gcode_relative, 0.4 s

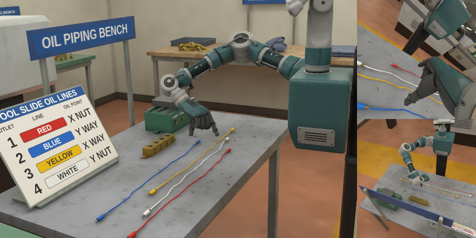R 458 -77 88, -18 2 -98, -96 20 18, 72, tips 15 -12 123, 15 106 124, 6 44 75, -10 40 66, -21 39 60. Base. Camera -113 1278 619, 42 -85 -31, -90 -43 -5

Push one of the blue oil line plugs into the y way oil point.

G91 G1 X25.2 Y-50.5 Z28.3 A-18.3 B-3.5 C8.4 S71.6
